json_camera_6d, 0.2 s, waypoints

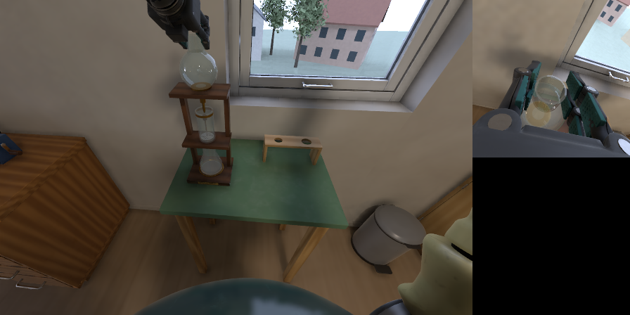R -103 -301 448, 8 -21 97, 100 6 -7, 43. Camera 1360, 0 -74 -67
{"arm": {"position": [-0.103, -0.301, 0.448], "rotation": [0.045, -0.975, -0.216, 0.996, 0.061, -0.069], "gripper": 0.043}}

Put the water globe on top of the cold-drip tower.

{"arm": {"position": [-0.102, -0.298, 0.450], "rotation": [0.045, -0.976, -0.215, 0.996, 0.062, -0.070], "gripper": 0.034}}
